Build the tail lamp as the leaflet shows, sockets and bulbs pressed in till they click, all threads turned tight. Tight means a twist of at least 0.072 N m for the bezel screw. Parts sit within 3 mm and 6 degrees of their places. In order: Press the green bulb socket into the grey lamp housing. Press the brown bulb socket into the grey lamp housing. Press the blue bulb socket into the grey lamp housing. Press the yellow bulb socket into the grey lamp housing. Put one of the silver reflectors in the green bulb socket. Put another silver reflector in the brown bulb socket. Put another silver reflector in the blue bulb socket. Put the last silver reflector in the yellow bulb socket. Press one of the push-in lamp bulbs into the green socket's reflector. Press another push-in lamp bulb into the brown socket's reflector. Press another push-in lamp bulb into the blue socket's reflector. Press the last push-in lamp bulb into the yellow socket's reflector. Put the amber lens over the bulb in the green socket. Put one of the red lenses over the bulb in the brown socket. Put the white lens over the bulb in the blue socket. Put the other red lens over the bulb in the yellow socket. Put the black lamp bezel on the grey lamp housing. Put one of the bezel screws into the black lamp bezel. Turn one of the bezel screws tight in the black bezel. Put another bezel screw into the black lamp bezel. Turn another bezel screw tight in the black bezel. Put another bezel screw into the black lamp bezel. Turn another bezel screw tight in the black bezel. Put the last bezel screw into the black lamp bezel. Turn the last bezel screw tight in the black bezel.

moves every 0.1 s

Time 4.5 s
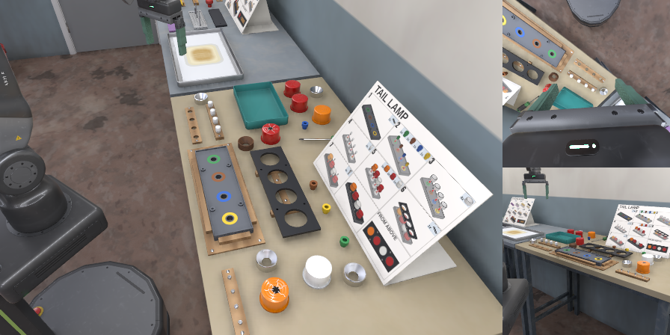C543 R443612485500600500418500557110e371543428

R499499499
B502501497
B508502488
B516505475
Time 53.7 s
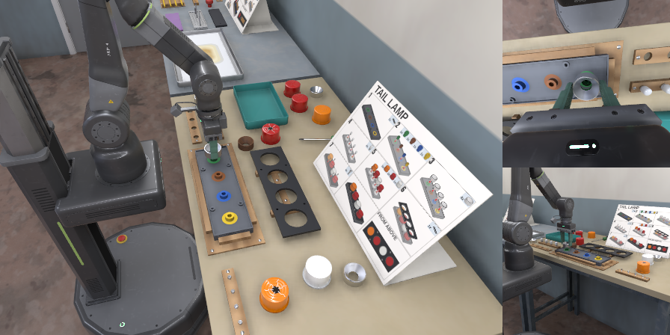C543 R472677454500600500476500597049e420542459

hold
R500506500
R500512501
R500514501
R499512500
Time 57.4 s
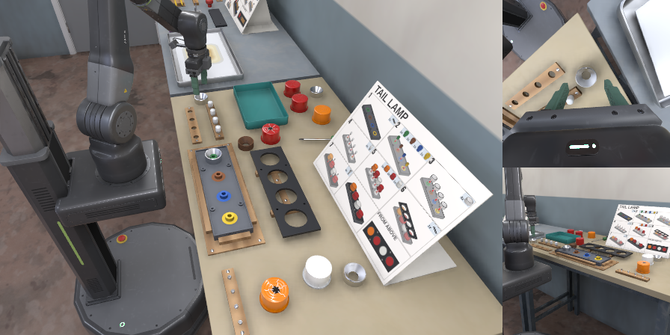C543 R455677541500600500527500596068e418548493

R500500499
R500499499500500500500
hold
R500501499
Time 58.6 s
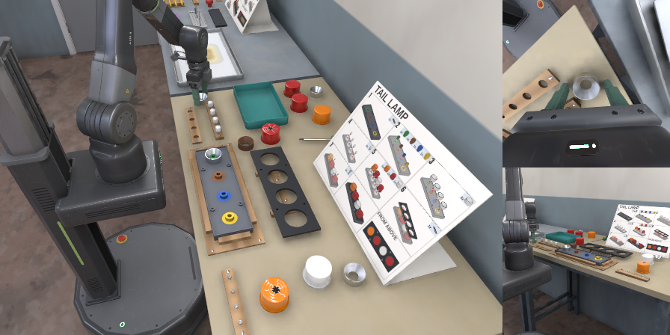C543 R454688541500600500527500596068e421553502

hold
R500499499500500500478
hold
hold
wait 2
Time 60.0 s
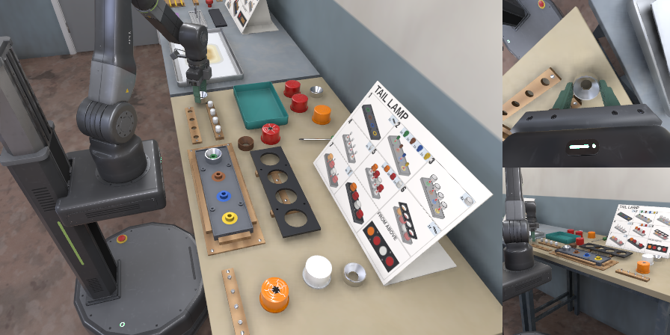C543 R455684541500600500526500596050e420552500

R504466479501495500500
R507469464500493500500
R510479453500493500500
R511490448500493500500
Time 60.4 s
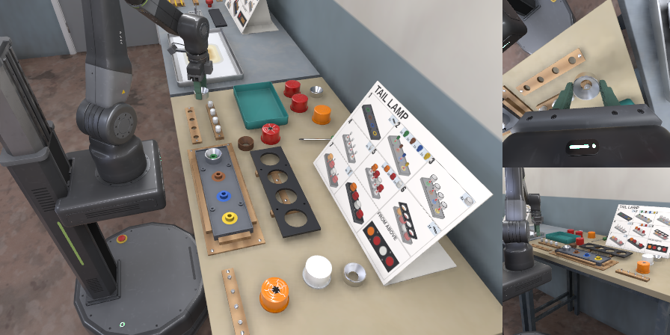C543 R458673525500600501517499599050e416545483

R511497446499493500500
R511499445499493500500
R511500444499493499500
R511500444500493499500
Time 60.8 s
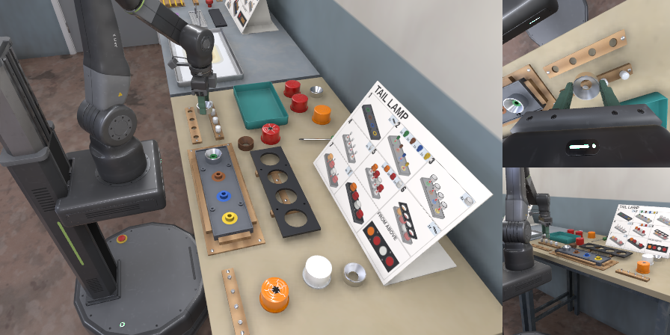C543 R463673501500600500506500600050e415542471

R511500445500493500500
R512501446499493500500
R512501445499492500500
R512500445499492499500
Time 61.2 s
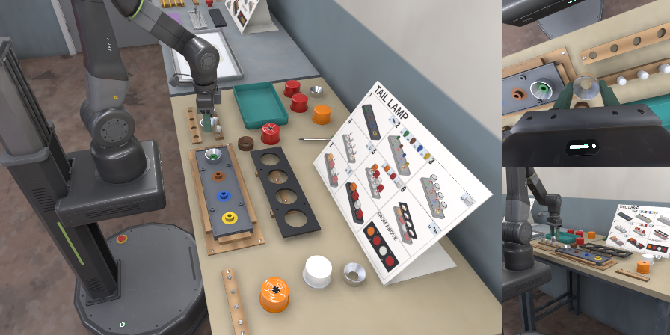C543 R468673478499600501495499600050e414541463

R511500445499493499500
R511500445499493500500
R512500445499493500500
R513500445498493500500
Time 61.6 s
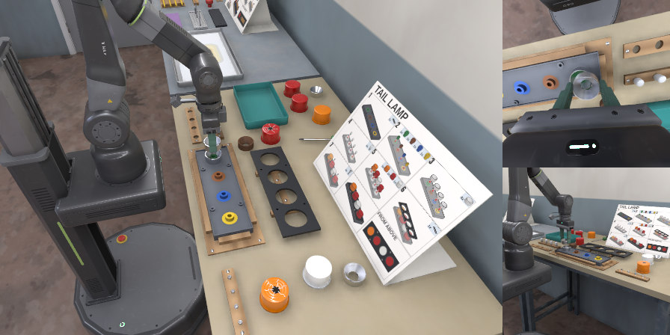C543 R473673454500600501484499599050e416541458

R512502448498493500500
R510504453499494500500
R507508465499495499500
R505511479499497499500
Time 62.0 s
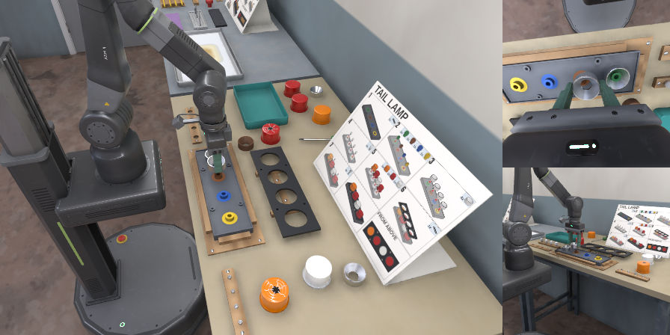C543 R477676437500600501476500597050e423542455

R503508491
hold
hold
hold
R500502500
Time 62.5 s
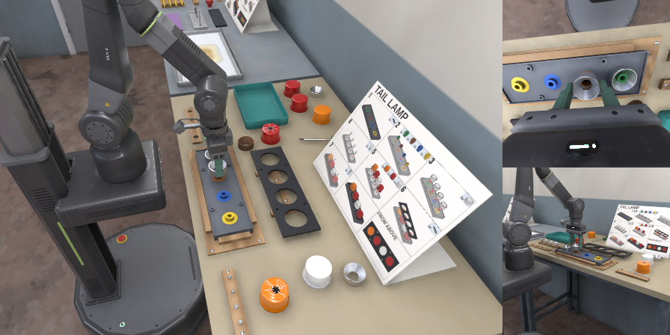C543 R477677436500600500476500597050e426543454

R500503500
R500502500
hold
hold
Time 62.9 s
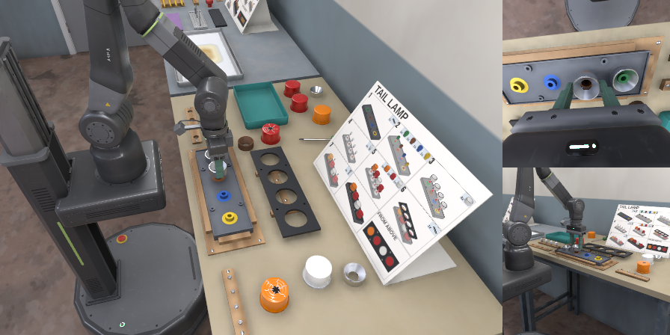C543 R477678435500600500476500597050e427543454

R499505500
R499511500
R499512500
R499510501
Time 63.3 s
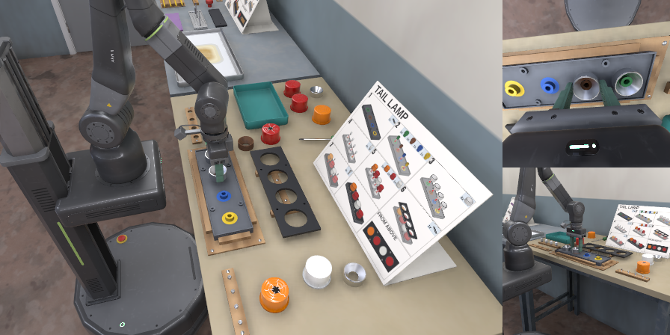C543 R477682435500600500476500597050e431544454

R499506501
hold
hold
R500501500500499500510
R500501500500499500509
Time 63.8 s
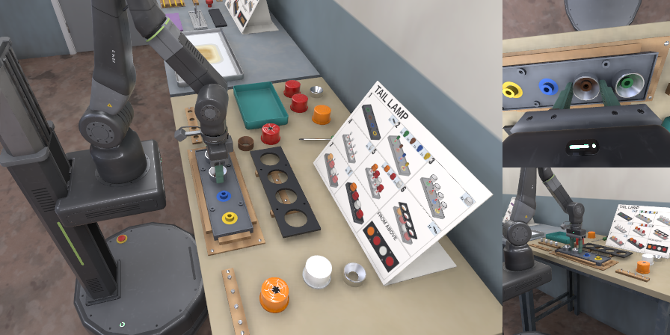C543 R477683436500600500476500597050e433545454

R500501500500500500500
hold
hold
R499500500
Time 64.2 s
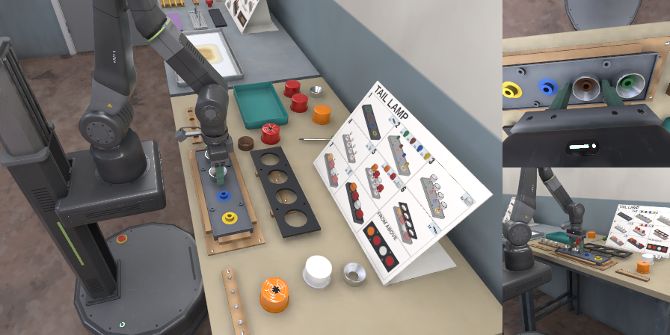C543 R477683436500600500476500597059e433545454

hold
hold
hold
R501485500
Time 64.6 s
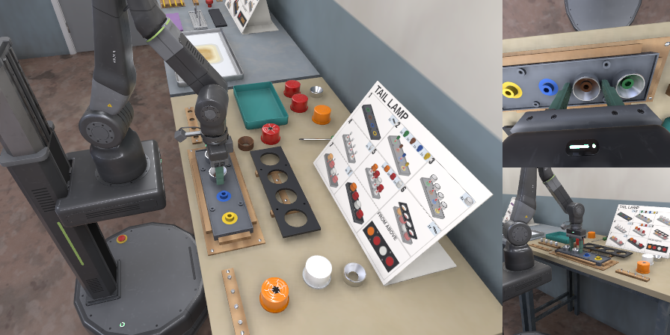C543 R477683435500600500476500597059e433545454

R504473496
R517475483
R532485470500500500509
R540493463
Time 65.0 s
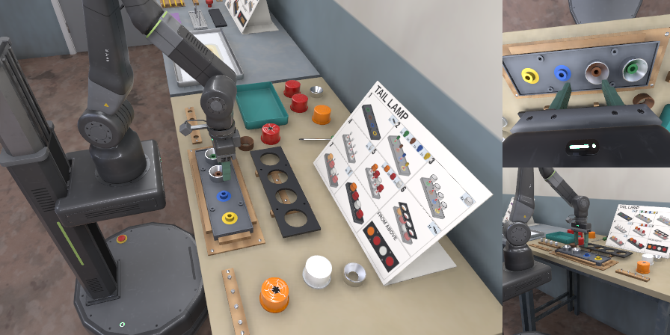C543 R484674429500600500475500597059e430544451

R541498461
R540500461
R540500461
R540500461
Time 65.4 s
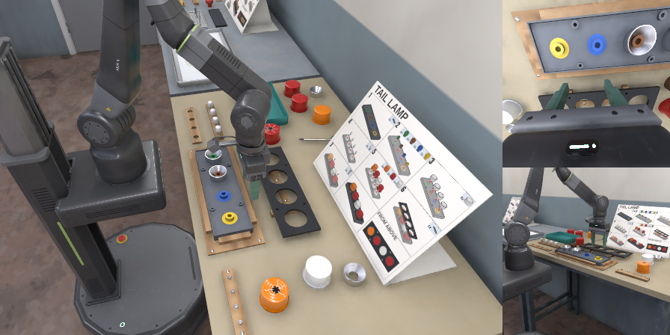C543 R502673412500600500475500597068e445550444

R540500462
R540499462
R540499462
R540500462
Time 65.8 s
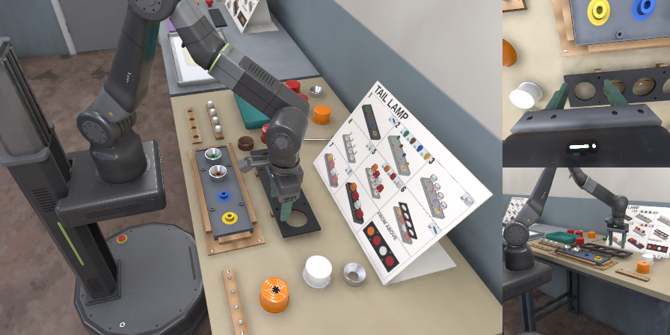C543 R520673395500600500475500597068e458558435

R540500462
R540499462
R540499462
R540499462
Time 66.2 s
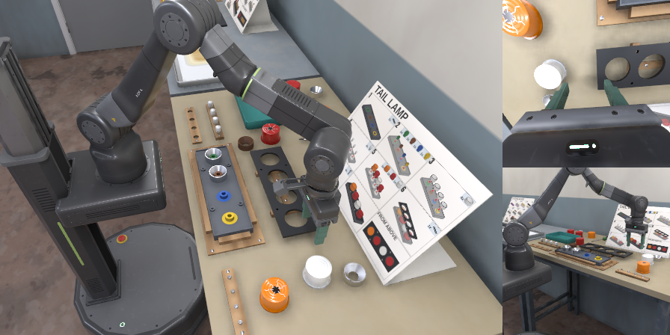C543 R539673378500600500475500597068e471571425

R539499462
R538501464
R534503467
R525506476
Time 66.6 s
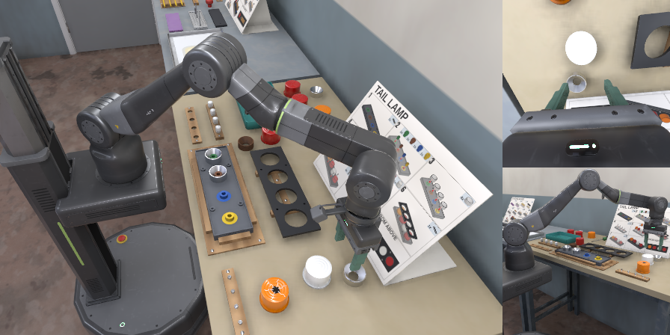C543 R555674363499600500475499597068e484590415

R515508486
R506505494
hold
hold
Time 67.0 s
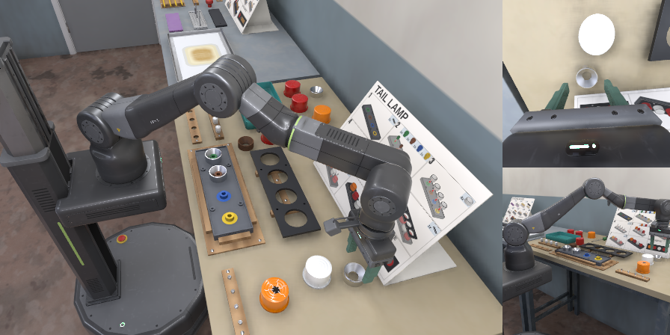C543 R559677359500600500475500597068e487597413

hold
hold
hold
R499498501
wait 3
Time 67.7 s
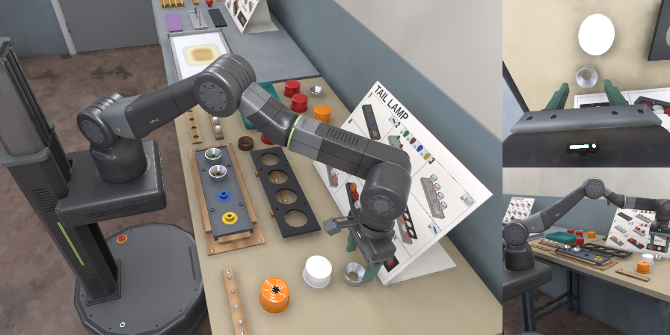C543 R559677359500600500475500597068e487596413

R497508501
R497517501
R497521501
R498519501
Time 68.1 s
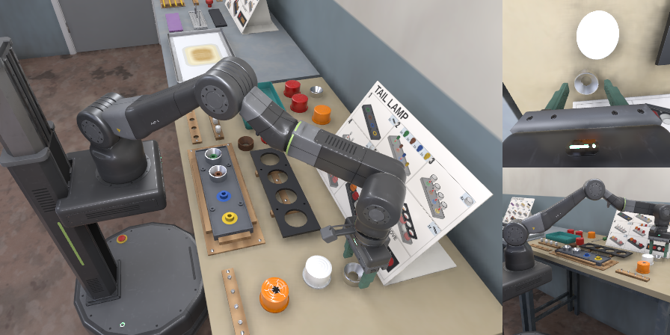C543 R559684359500600500475500597068e488598412

R499515501500500500500
R499510501
R499505501
hold
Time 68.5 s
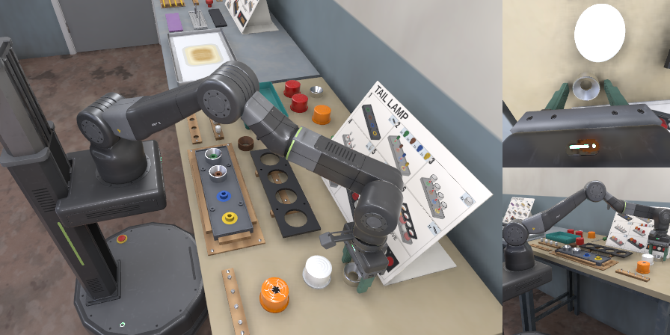C543 R559688359500600500475500597068e489600412

hold
R498498501500500500478
hold
R499499500
hold
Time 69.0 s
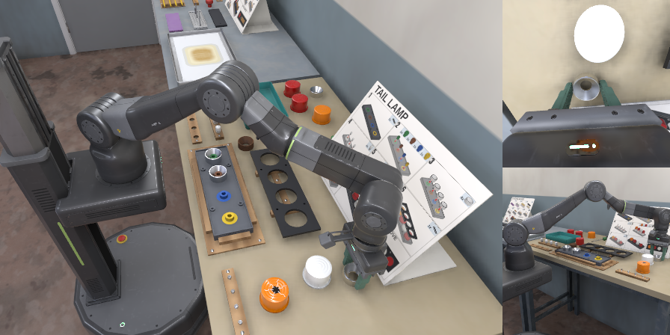C543 R559688359500600500475500597050e488600412

hold
hold
R499499501500500500495
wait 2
R499486501
R498473502
R492462506
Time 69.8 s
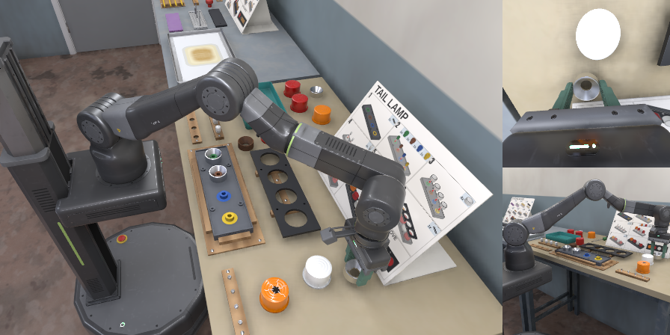C543 R559683359500600500475500597050e487598413

R484462512
R472472521
R463486528
R458494532
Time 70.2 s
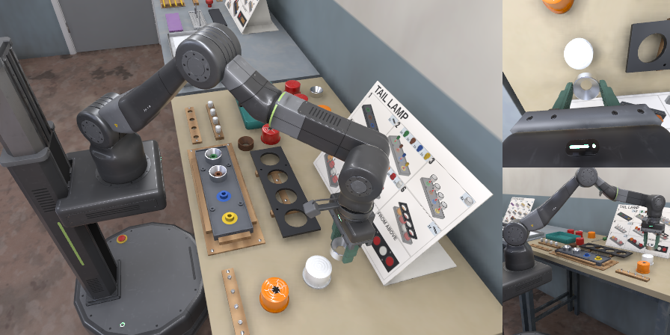C543 R548672367500600500476500597050e478580419

R457497533
R457499533
R457499533
R457499533
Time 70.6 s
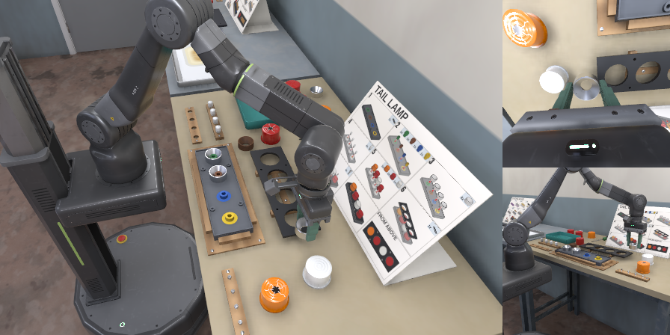C543 R530671381500600500475500597050e465565427

R457499533
R457499533
R457499532
R457499532
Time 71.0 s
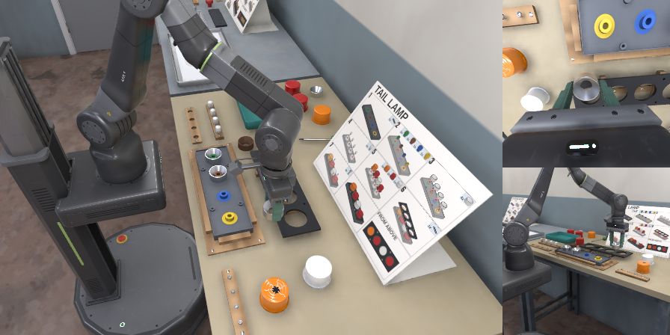C543 R511671395500600500476500597050e452554435

R457499533
R457499533
R457500532
R460503530
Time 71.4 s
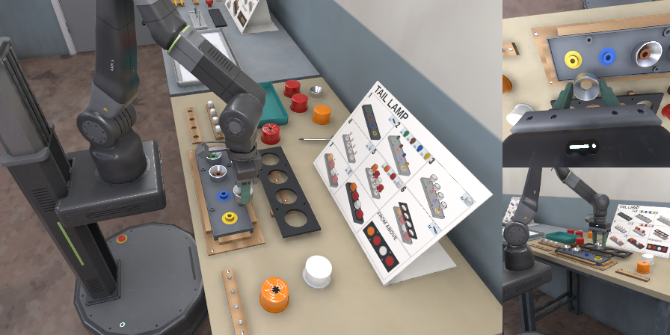C543 R493671408500600500475500597050e437547443

R465506527
R476510519
R487513510
R495509504
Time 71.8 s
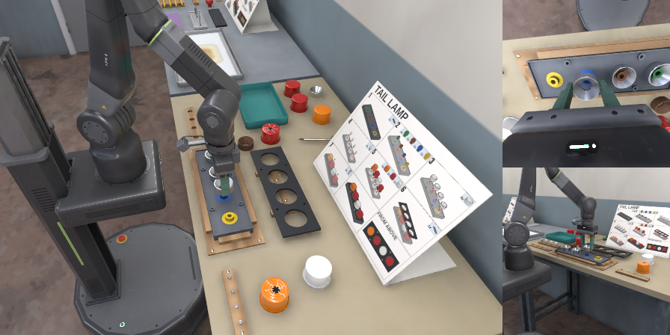C543 R482675416500600500475500597050e432545447

R498503501
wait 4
R500500500
hold
R500500500
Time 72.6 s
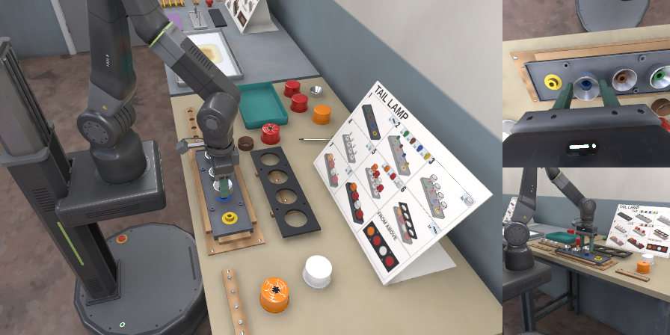C543 R482677416500600500475500597050e433545446

R500500501
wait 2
R499507500
R499513500
R500515501
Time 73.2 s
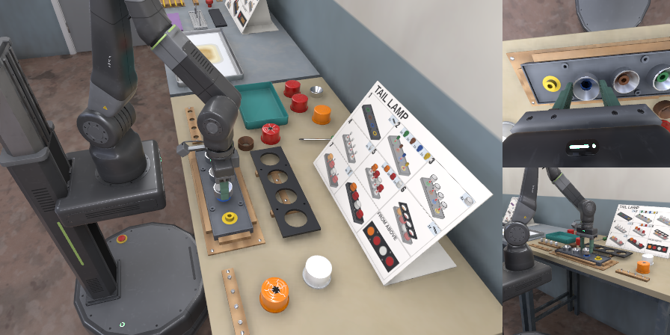C543 R482680416500600500475500597050e436546446

R500512501
hold
R499501500
hold
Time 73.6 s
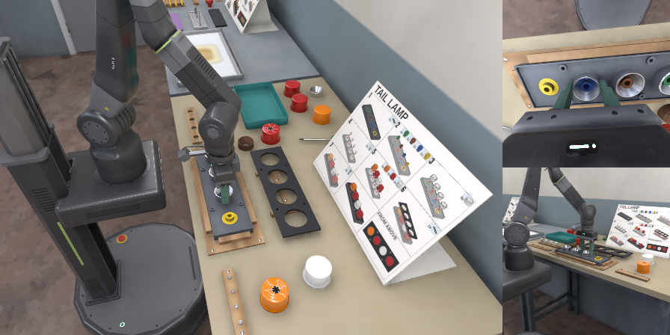C543 R482683416500600500475500597050e439547445

hold
R499500501500500500510
R499500501500500500509
hold
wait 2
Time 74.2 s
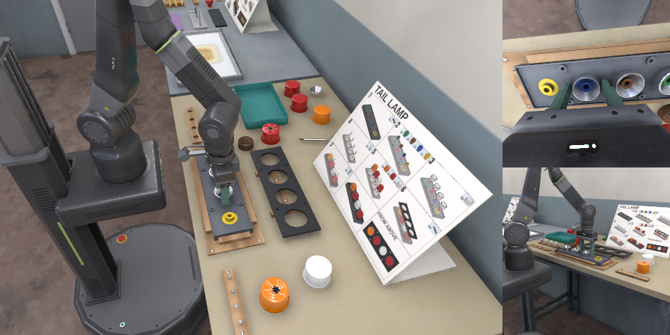C543 R482683417500600500475500597059e439547445

hold
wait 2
R500486501
R503474505
R512476521
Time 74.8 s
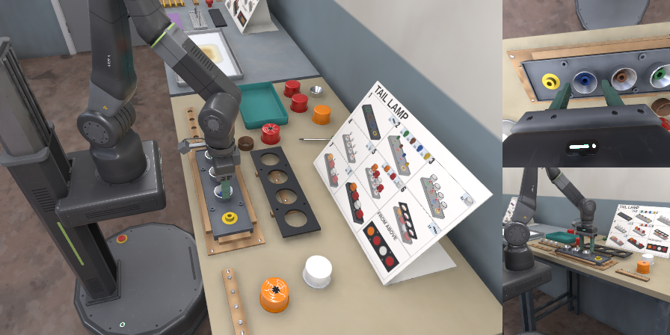C543 R483676418500600500476500597059e434546447

R522485538499500500509
R528493547
R529498548
R529500548
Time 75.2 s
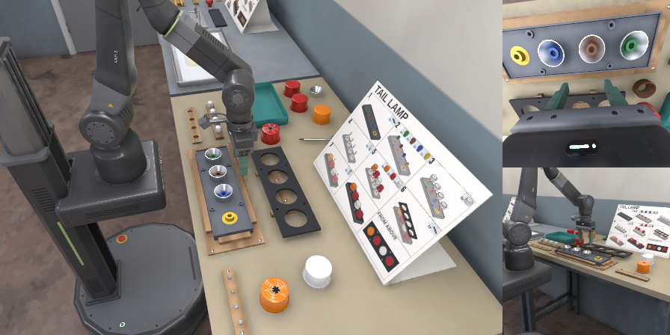C543 R495673438500600499476501597068e435545454

R528500548
R528500548
R529500548
R529501548
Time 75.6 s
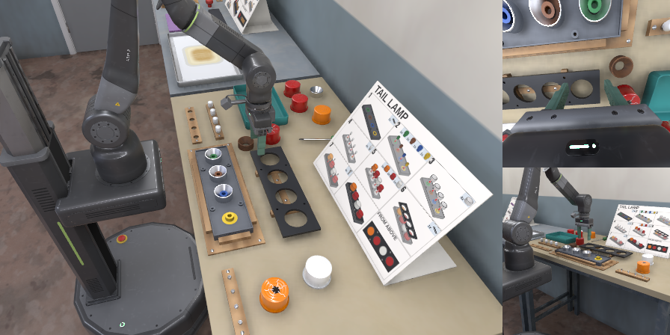C543 R507673459499600499476501597068e441548462

R529501547
R529500547
R529500547
R528500547
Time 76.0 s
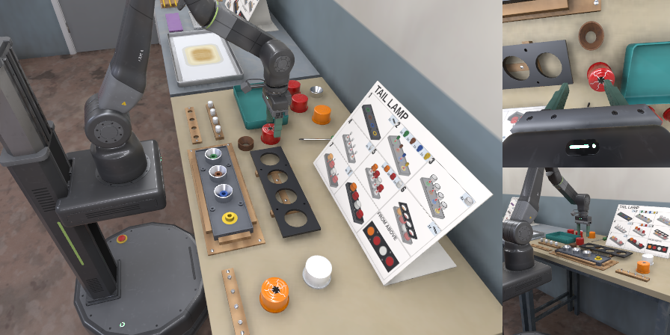C543 R520674480499600499476501597068e450553471

R528500547
R528499547
R528499547
R528500547
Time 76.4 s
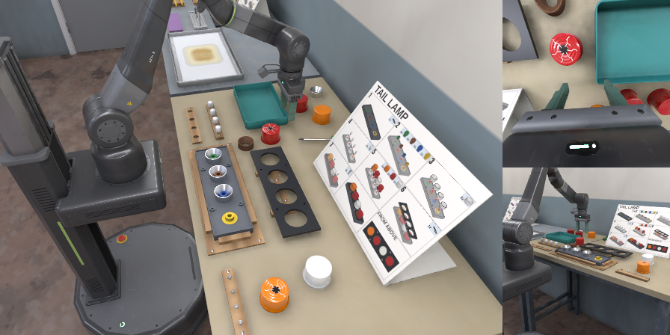C543 R532674500499600499476501597068e458560482

R528500547
R528500547
R528499546
R528499546
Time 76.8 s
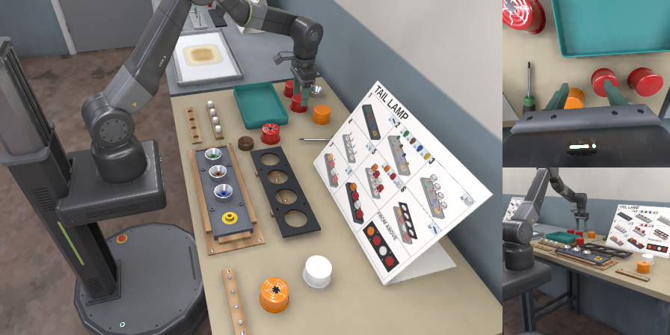C543 R544674521499600499476501597068e466570493

R528500547
R528500547
R527500546
R527501544
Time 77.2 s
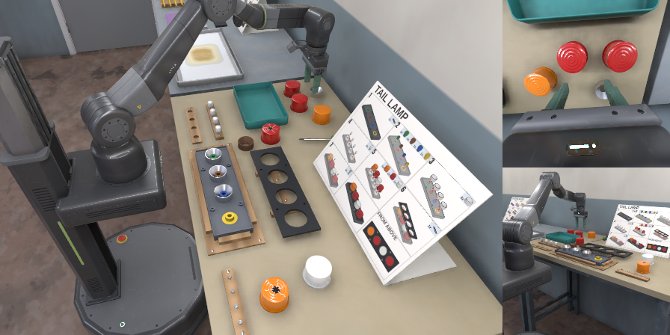C543 R556674542499600499476501597068e475586504

R524503540
R518506528
R510508517
R504505507
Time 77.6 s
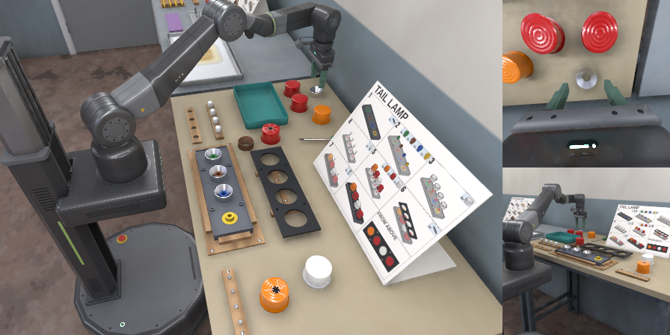C543 R563677553499600499476501597068e481602513

hold
R500499499
hold
R500501498
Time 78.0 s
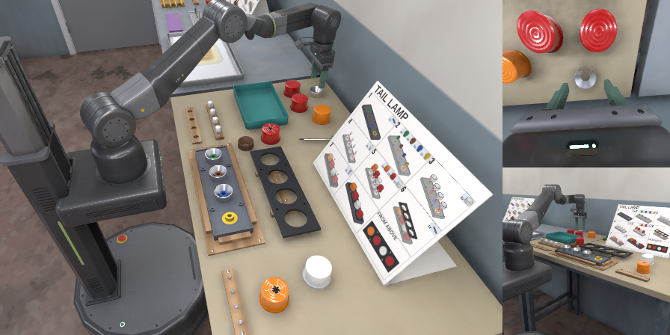C543 R563678553500600499476501597068e481604513

R499507497
R499515497
R499519497
R499518498
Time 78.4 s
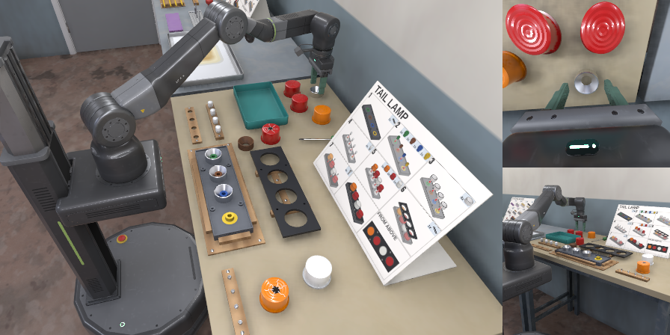C543 R563684553500600499476500597068e482605513

R499514498
R499510499
R499505499
hold
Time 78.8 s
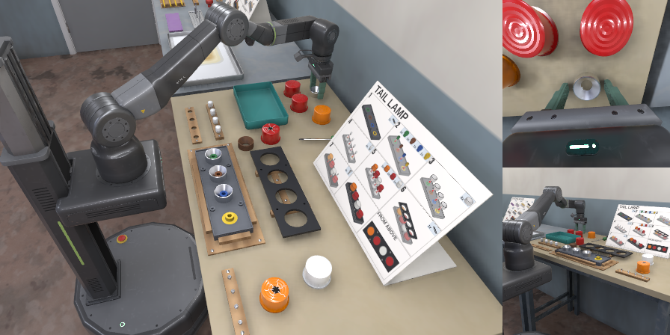C543 R563688552500600499476501597068e482606514

hold
R499498499500500500478
hold
R500499499
hold
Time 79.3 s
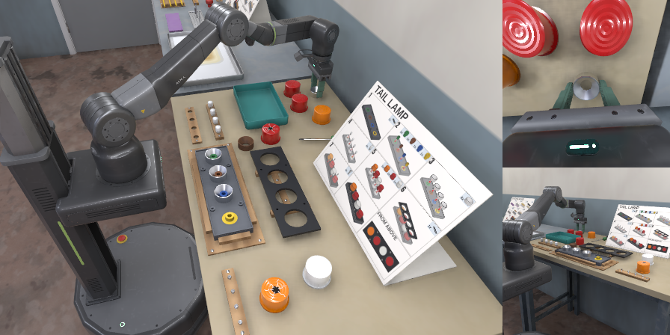C543 R563688553500600499476501597049e482607514

hold
hold
R499499499501500500495
hold
hold
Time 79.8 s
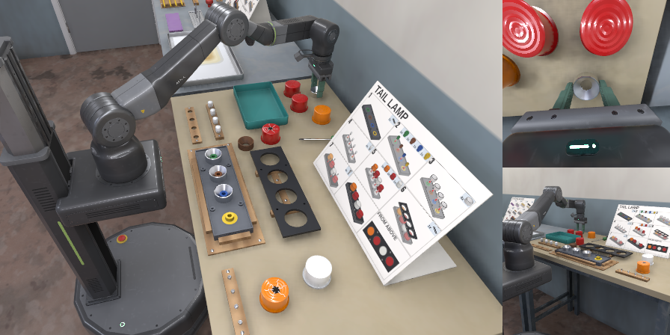C543 R563688552500600500476500597049e482606513

hold
hold
R498499498
hold
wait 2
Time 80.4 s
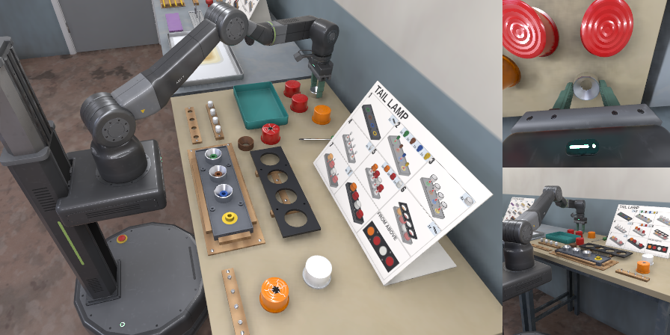C543 R563688552500600500476500597049e482606513

R499485497
R496471492
R489465479
R482469465
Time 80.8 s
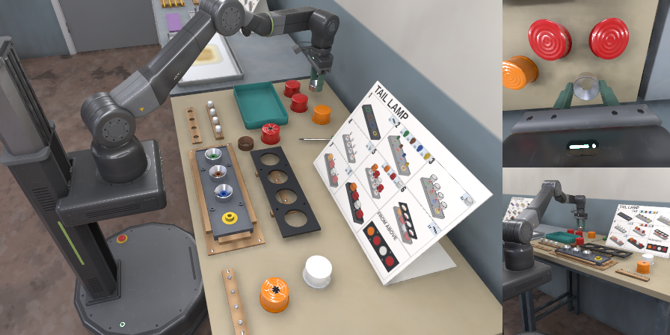C543 R560677546500600500475500597049e480597510

R477479455
R475491450
R474497449499500500500
R474498448
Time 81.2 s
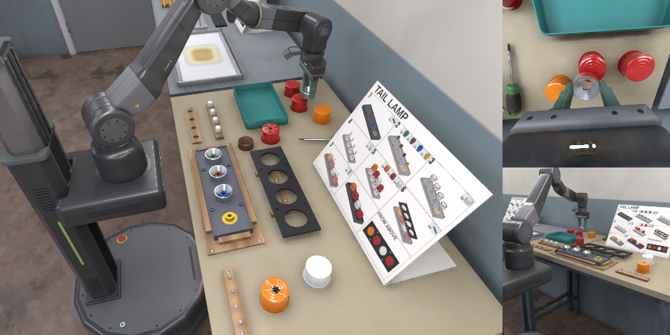C543 R550674525500600500475500597049e472578498

R473499449
R473499449
R474499449
R474499449
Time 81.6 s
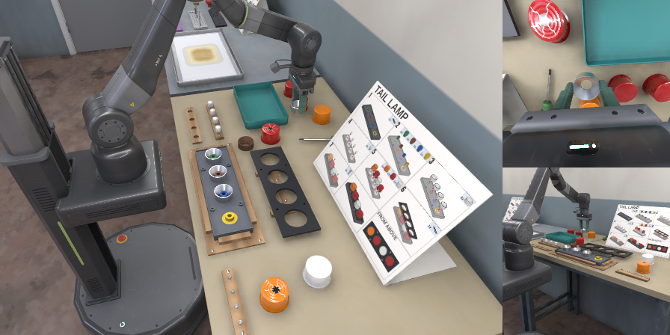C543 R539674503500600500475500597049e464566486

R474499449
R474498449
R474498449
R473499449
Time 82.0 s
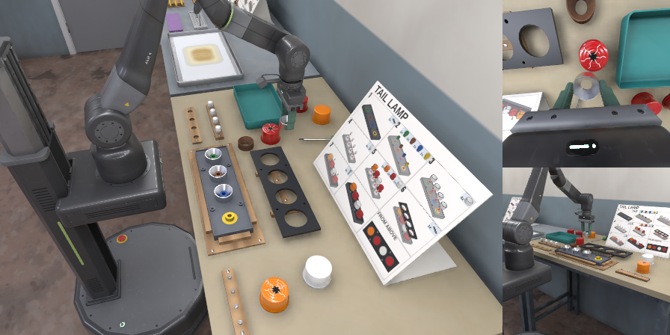C543 R528673481500600500475500597049e457558475

R473499450
R474499450
R474499450
R474499450
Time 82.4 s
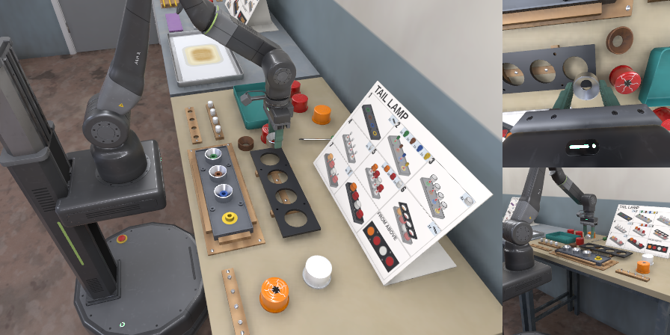C543 R517673459500600500475500597049e450552465

R474499450
R473499449
R473499449
R474499450
